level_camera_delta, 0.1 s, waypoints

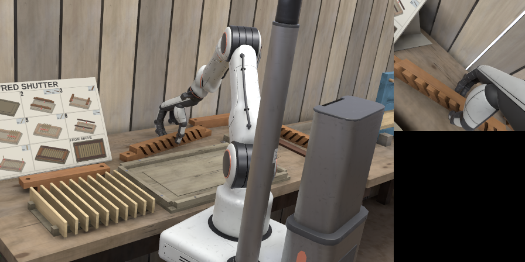R -27 682 1861, 0 100 -1, -78 1 63, 54, tips 21 29 176, 34 104 178, 9 104 178, -14 57 94, -30 56 85. Base. Camera 725, 4 33 94, 99 -11 0

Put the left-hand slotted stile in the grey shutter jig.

R500499500502499500486t500509500i500491500m500491500r500500500l500500500
